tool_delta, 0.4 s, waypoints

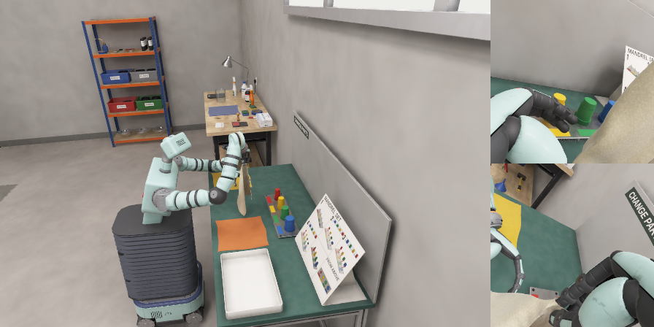R -35 794 1577, 0 100 1, 48 -1 88, 0, tips 16 30 104, 19 42 105, 4 42 105. L -65 975 1661, 10 39 -92, -99 0 -11, 60, tips 13 -3 104, 18 -75 105, 3 -76 105. Base. Camera 1131, -2 45 89, 100 4 0

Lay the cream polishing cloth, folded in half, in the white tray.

R500500501t499514495i497489495m500495497 L500501522500500500501t500500500i500500500m500500500 B499500500
